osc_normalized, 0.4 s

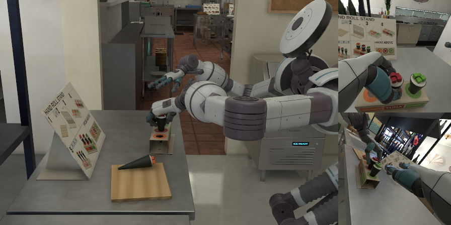R 721 -328 138, 27 32 -91, 58 70 42, 59, tips 89 108 107, 47 180 116, 8 194 121. L 739 -53 110, 10 -58 -81, -99 -13 -2, 32, tips 23 -29 153, 30 -82 155, 6 -81 154. Base. Camera 673 1485 660, 2 -95 -31, -100 -3 2

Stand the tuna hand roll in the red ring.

[0.000, 0.000, 0.000, 0.000, 0.000, 0.000, 0.02, 0.000, 0.000, 0.000, 0.000, 0.000, 0.000, 0.000, 0.000, 0.000, 0.000, 0.001, -0.030, 0.000, 0.000, 0.000, 0.48, -0.004, 0.059, 0.010, 0.003, -0.037, 0.011, -0.001, -0.015, 0.004, 0.000, 0.000, 0.000]
